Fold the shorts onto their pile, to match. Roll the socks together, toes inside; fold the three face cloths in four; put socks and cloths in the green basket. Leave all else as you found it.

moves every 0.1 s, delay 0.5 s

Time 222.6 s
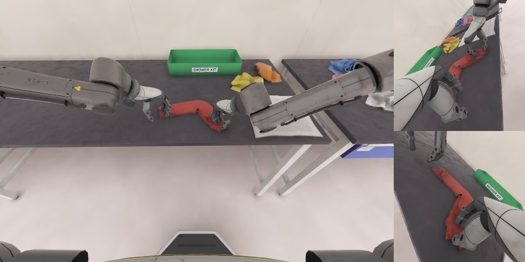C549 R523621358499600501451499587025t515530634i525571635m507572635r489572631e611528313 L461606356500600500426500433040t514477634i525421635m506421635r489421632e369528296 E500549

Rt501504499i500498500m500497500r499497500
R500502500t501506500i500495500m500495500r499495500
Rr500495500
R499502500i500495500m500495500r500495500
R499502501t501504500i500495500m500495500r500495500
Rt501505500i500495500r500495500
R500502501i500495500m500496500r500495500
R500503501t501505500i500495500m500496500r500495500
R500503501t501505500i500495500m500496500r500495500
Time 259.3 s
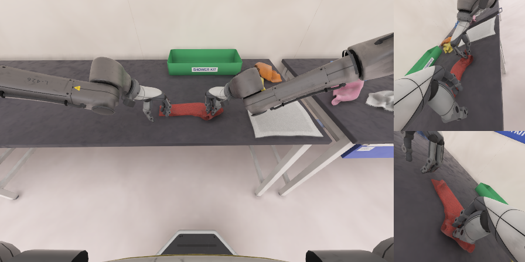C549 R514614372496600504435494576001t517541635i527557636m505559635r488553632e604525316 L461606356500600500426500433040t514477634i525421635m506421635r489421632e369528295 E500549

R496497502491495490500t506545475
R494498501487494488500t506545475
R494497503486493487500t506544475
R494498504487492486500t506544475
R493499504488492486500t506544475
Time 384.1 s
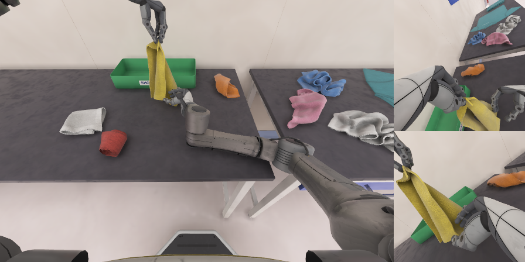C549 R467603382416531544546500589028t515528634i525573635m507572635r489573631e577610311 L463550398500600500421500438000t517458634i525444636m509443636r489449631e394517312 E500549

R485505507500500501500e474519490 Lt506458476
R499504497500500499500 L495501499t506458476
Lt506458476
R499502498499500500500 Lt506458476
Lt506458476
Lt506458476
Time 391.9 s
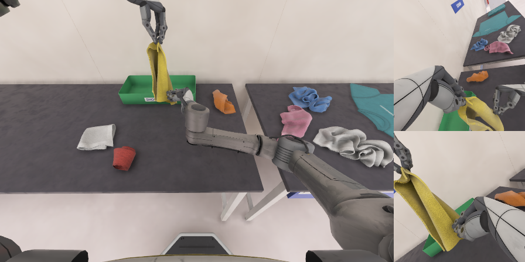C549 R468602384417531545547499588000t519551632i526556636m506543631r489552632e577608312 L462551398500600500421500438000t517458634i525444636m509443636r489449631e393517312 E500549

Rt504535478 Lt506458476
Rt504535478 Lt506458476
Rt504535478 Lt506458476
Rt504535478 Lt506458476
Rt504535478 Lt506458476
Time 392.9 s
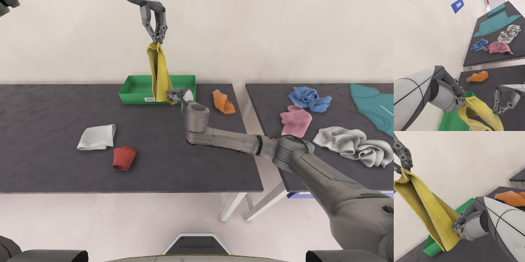C549 R468602384417531545547499588000t519551632i526556636m506543630r489552632e577608312 L462551398500600500421500438000t517458634i525444636m509443636r489449631e393517312 E500549

Rt504535478 Lt506458476
Rt504535478 Lt506458476
Rt504535478 Lt506458476
Rt504535478 Lt506458476
Rt504535478 Lt506458476
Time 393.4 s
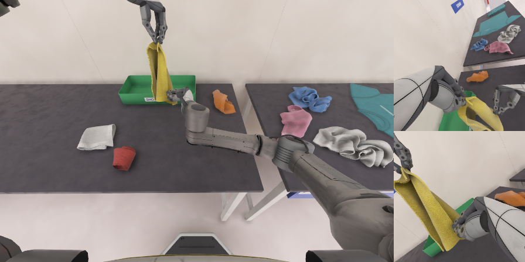C549 R468602384417531545547499588000t519551632i526556636m506543630r489552632e577608312 L462551398500600500421500438000t517458634i525444636m509443636r489449631e393517312 E500549

Rt504535478 Lt506458476
Rt504534479i491473486 Lt506458476
R502499498t503526485i494479490m500502500r500504500 Lt506458476
R504498496t499502497i498497497m501517504r500509500e501506495 Lt506458476
R507498495t496480502i500513500m501525505r500520500e502510492 Lt506458476
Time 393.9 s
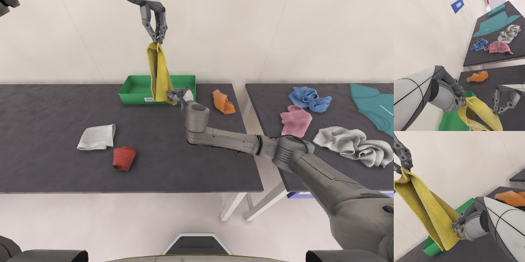C549 R468602384417531545547499588000t519551632i526556636m506543630r489552632e577608312 L462551398500600500421500438000t517458634i525444636m509443636r489449631e393517312 E500549

R509498494t496475503i500511499m501522505r500516500e503511491 Lt506458476
R510498494t496478503i499513499m500514502r500510499e504510491 Lt506458476
R510498494i499509500m500510501r500506500e504510491 Lt506458476
R509499494e503510491 Lt506458476
R508499495t500499500e502510492 Lt506458476
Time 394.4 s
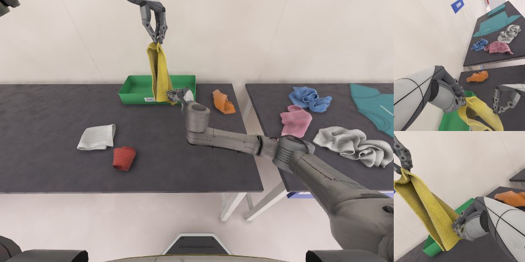C549 R468602384417531545547499588000t519552632i526558637m506546630r489555631e578609311 L462551398500600500421500438000t517458634i525444636m509443636r489449631e393517312 E500549

R507498496e502506494 Lt506458476
R505498496 Lt506458476
Lt506458476
Lt506458476
R501499499 Lt506458476
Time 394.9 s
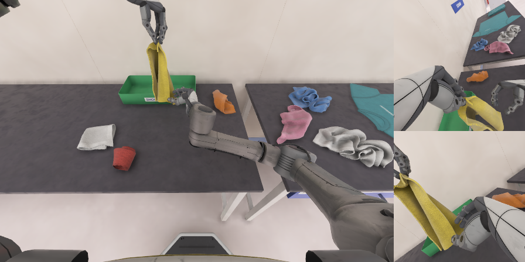C549 R473602382417532545547499588028t515528634i525573636m507572635r489573631e579615306 L462551398500600500421500438000t517458634i525444636m509443636r489449631e393517312 E500549

Lt506458476
Lt506458476
Lt506458476
Lt506458476
R499499500 Lt506458476
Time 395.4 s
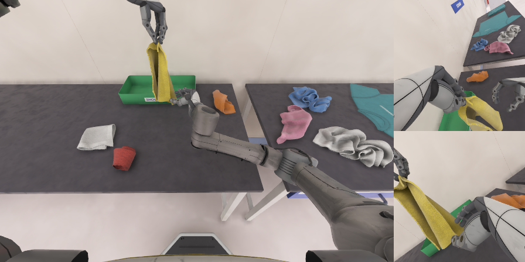C549 R475602381417531545547499588030t515528634i525574636m507574636r489574631e580616305 L462551398500600500421500438000t517458634i525444636m509443636r489449631e393517312 E500549

R495501501 Lt506458476
R490503503 Lt506458476
R486506505 Lt506458476
R484506507500500501500 Lt506458476
R484506506e485499505 Lt506458476
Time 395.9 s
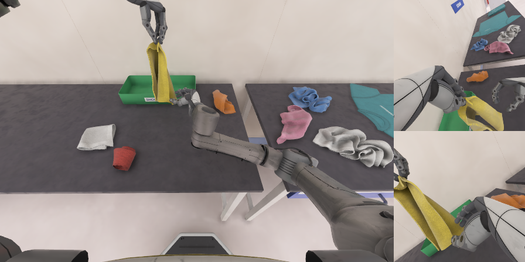C549 R475602381417531545547499588030t515528634i525574636m507574636r489574631e581616304 L462551398500600500421500438000t517458634i525444636m509443636r489449631e393517312 E500549

R486505505e487498505 Lt506458476
R490504504499500500500 Lt506458476
R493502502 Lt506458476
R497500500 Lt506458476
Lt506458476
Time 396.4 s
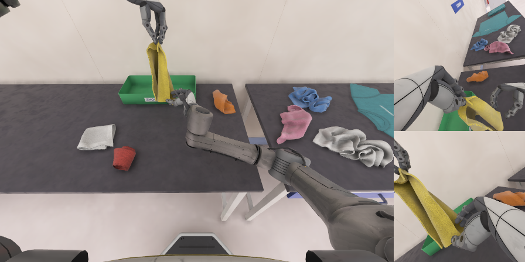C549 R470604383416531545547499588030t515528634i525574636m507574636r489574631e575618305 L462551398500600500421500438000t517458634i525444636m509443636r489449631e393517312 E500549

Lt506458476
R501499499 Lt506458476
Rt500503500i500497500m500497500r500498500 Lt506458476
Rt501506500i500494500m500494500r500495500 Lt506458476
Ri500494500r500495500 Lt506458476
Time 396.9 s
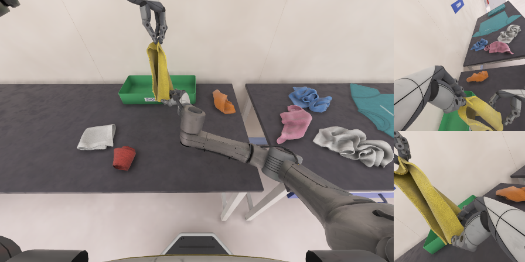C549 R464606385416531545547500588030t515528634i525574636m507574636r489574631e570617307 L462551398500600500421500438000t517458634i525444636m509443636r489449631e393517312 E500549

Rt501505500i500493500m500494500r500495500 Lt506458476
Rt501504500i500493500m500494500r500495500 Lt506458476
Rt501504500i500493499m500494499r500495500 Lt506458476
Rt501504500i499493499m500494499r500495500 Lt506458476
Rt501504500i499494500m500494500r500495500 Lt506458476
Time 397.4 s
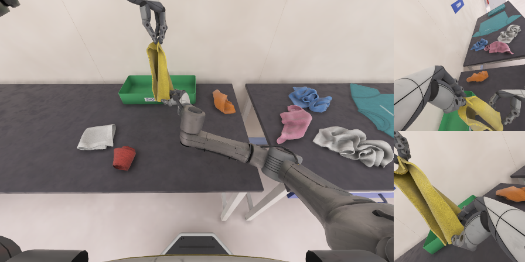C549 R464606385416531545547500588025t515530634i525571636m507571636r489572631e570617307 L462551398500600500421500438000t517458634i525444636m509443636r489449631e393517312 E500549

Rt501504500r500495500 Lt506458476
Rt501504500i500495500m499495500r500495500 Lt506458476
Rt501504500i500494499m499494500r500494500 Lt506458476
Rt501505500i500494499r500494500 Lt506458476
Rt501507499m500494499r500494500 Lt506458476
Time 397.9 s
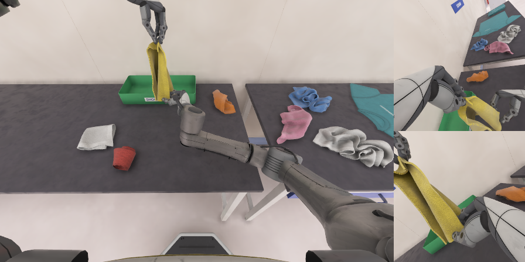C549 R464606385416531545547500588008t516537634i525561635m507562635r489564631e570617307 L462551398500600500421500438000t517458634i525444636m509443636r489449631e393517312 E500549

Rt502514496i498492497m500496498 Lt506458476
Rt504530488i495483493m500491495r500497500 Lt506458476
Rt506544477i493475488m499486492 Lt506458476
Rt507547475i491475487m499485492 Lt506458476
Rt507546475i490478489 Lt506458476
